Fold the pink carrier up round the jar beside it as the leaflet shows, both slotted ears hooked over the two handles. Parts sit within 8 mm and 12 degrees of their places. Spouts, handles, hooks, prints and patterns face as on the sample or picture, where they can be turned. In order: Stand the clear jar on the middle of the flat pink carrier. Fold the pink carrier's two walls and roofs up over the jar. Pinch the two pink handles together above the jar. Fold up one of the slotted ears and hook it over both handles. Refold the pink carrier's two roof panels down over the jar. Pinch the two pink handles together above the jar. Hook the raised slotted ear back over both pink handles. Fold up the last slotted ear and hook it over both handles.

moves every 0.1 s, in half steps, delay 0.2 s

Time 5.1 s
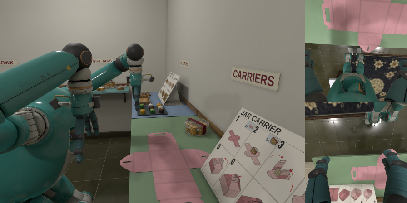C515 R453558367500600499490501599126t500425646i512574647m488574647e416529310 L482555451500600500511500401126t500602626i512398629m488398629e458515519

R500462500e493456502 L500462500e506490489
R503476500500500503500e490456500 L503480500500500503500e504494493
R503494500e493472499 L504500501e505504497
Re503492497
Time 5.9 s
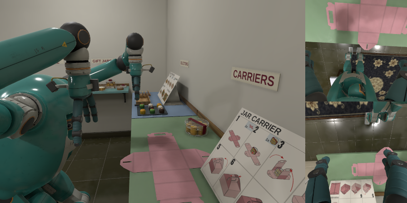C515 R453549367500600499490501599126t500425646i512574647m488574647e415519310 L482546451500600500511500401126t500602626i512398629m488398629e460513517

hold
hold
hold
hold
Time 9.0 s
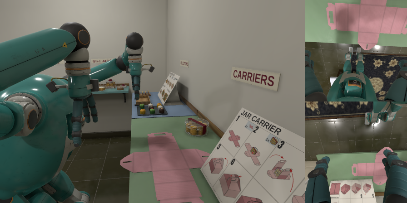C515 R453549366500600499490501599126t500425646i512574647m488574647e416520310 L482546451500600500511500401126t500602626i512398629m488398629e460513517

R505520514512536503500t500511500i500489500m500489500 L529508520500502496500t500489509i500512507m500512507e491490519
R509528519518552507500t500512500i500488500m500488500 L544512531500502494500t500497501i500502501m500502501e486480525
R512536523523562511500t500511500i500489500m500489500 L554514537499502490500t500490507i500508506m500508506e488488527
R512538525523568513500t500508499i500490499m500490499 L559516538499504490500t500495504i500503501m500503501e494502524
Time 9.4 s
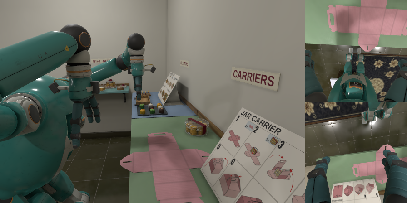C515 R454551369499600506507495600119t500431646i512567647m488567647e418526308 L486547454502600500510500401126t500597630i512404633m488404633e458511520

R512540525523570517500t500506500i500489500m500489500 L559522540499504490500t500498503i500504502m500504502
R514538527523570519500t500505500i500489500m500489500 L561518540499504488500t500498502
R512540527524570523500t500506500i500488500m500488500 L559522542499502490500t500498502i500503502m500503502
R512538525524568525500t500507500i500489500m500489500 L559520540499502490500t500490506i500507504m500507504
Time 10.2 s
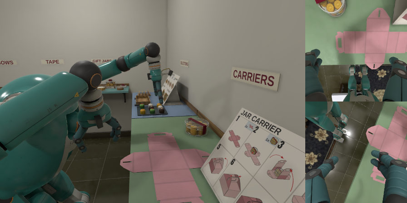C515 R459568381494590543591487540075t500449646i512541647m488541647e416546305 L512556471517599499505498400126t500587637i512412637m488412637e457517529

R512540525523560541500t500509500i500488500m500488500 L559528540501502490500
R514540525521558545500t500510500i500488500m500488500 L557526538501504488500
R512542525521556547500t500512500i500494500m500494500 L555532539499504488500
R512540527519554549500t500512500i500494500m500494500 L555532539499502490500
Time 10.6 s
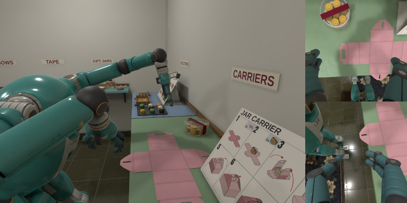C515 R462577387493580560599513495051t500460646i512528647m488528647e413553304 L525561479524597499502498400126t500590636i512411637m488411637e458521531

R512542527519550553500t500513500 L554534537501502490500
R514542525520548555500t500503499i500496499m500496499 L554534535501504488500
R512542525520546555500t500512496i500489497m500489497 L552538537499504488500
R512540527520544557500t500503499i500498499m500498499 L552538537499502490500
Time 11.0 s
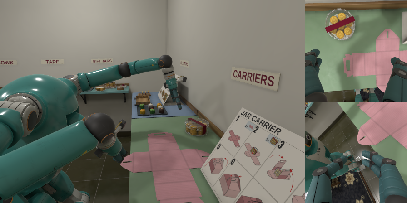C515 R464585394490566574577552464030t500474646i512521647m488521647e412557304 L537568488531595498500498400126t500590636i512411637m488411637e459526532

R512542527520540559500t500511497i500494498m500494498 L550540535501502490500
R512544525518536559500t500499502i500505502m500505502 L550542533501504488500
R510548523515530553500 L548544533501504490500
R507554520511520539500t500497502 L548546533501502490500
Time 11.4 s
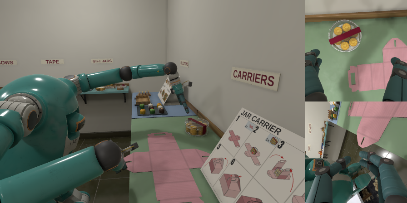C515 R467594400490550586534583456016t500481643i512515645m488515645e413564305 L548577496538592497497498400126t500590636i512411637m488411637e460532531

R503562516508512524500 L546548531501502488500
R501566512503506510500i500501500m500501500 L544548529501502488500
R499564510 L540546527501504490500
R499552508 L529536520499502492500
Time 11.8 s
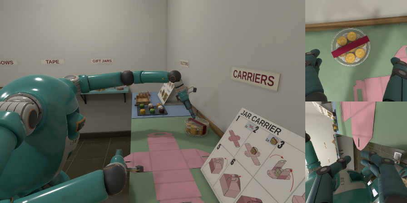C515 R468606404490541591505591460023t500479645i512519647m488519647e413574308 L559587503545589497495499400126t500590636i512411637m488411637e462539528

R498536504 L521524513
R500518502 L510512507500500498500
R500506500
hold
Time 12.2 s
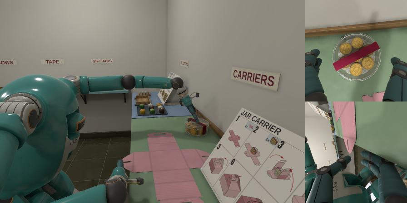C515 R468616406490541591504591459024t500479645i512520647m488520647e413579310 L565594507549587496494499400126t500590636i512411637m488411637e463543525

hold
hold
R499500512 L502508500
R496500528t500504500i500495500m500495500 L504518500t500496503i500506504m500506504
R495500544t500505500 L504526498t500495504
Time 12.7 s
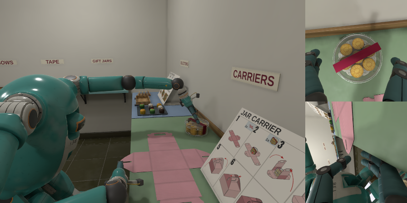C515 R468616406490541591505591459024t500479645i512520647m488520647e414579310 L565594507549587496494500400126t500590636i512411637m488411637e463544525

R493498553502498500500t500505500 L504530498502500498500t500495504i500506504m500506504
R493498551t500504499i500496499m500496499 L504532498t500498501i500502501m500502501
R493500545t500503500i500496500m500496500 L502530498t500495502i500504502m500504502
R496500530t500504500i500494500m500494500 L500518500t500495503i500504502m500504502
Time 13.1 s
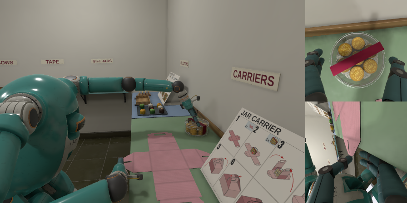C515 R467616416489540591505591460014t500484645i512515647m488515647e418583313 L566600506550587497493500400126t500586639i512417641m488417641e464547523

R497500518 L500512500t500500501i500504503m500504503
R499500508t500504501i500494500m500494500 L500506502t500502499i500504503m500504503
Rt500504501i500494500m500494500 Li500504502m500499499
Rt500505500i500495500m500495500 Li500506503
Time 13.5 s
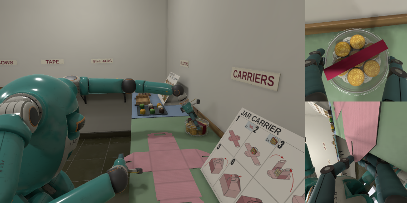C515 R466616422489540591505591460005t500488645i512510647m488510647e420584315 L566603506550586497493500400126t500585640i512420643m488419643e464548523

Rt500502499i500498499m500498499 Li500506502m500499499
Rt500507496i500495497m500495497 Lt500494503i500502501m500504502
Rt500511493i500492495m500492495 Lt500489505i500506502m500509504
Rt500512493i500491495m500491495 Lt500484507i500509503m500513505
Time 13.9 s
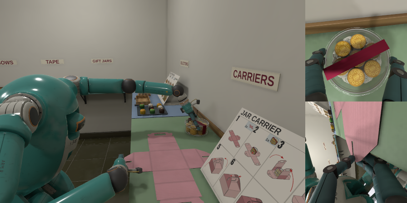C515 R466616422489540591505591460000t500489646i512507647m488507647e420584315 L566604506550586497494500400126t500586639i512424645m488419642e464548523

Rt500512495i500490496m500491496 Li500511504m500510504
L500500498t500489505i500511504
R492500499 L498494496i500511504
R480500497 L491486491500502500500i500512504m500509504
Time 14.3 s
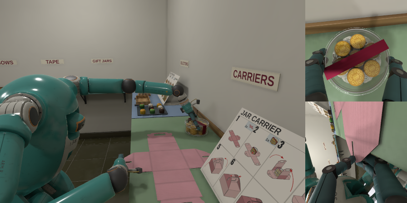C515 R466616422489540591505591460000t500491645i512506646m488506646e420584315 L566604506550586497494500400126t500581641i512424645m488423644e464548523

R466500496 L478474477500504500500
R456500495 L459468463500506498500
R447500493 L442468448500506498500
R443500494 L430474436500508500500
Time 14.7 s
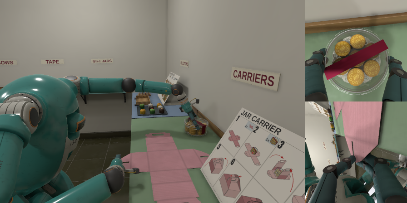C515 R460616421489540591505591460000t500491645i512506646m488506646e415582312 L563600503550587496492500400126t500582641i512425645m488423645e462545529

R443500494500498500500 L425480429500510502500
R443500494 L423484429500510502500
R443500492 L423486429500508500500
R445500492 L423488427500508500500
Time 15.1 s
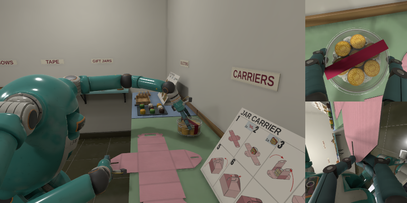C515 R448616420489540591505592460000t500491645i512506646m488506646e408578309 L548596489550586493486501401126t500582641i512425645m488424645e458541538

R452500495 L423492427498510502500
R462500496 L423494429498510502500
R476500498 L425498429500510500500
R488500497 L425500429500510500500
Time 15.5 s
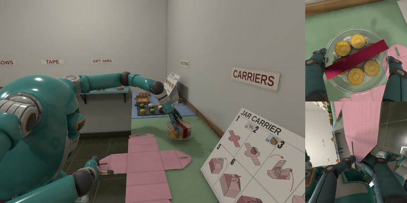C515 R437616418489540591505592460000t500492645i512506646m488506646e401574306 L531594473549586490479500402126t500582641i512425645m488424645e457539539

R496500498 L423502429500508502500
L423504429500508502500
L423506429500510502500
L423510429500510502500
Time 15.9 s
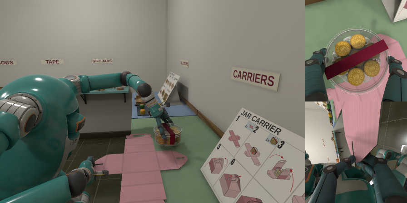C515 R435616418489540591505592460000t500492645i512506646m488506646e400573306 L514594458549586487473501404126t500582641i512425645m488424645e460539534

L425510429500508500500
L425512431498508500500
L427514433498510500500e515504447
L432514438500508502500
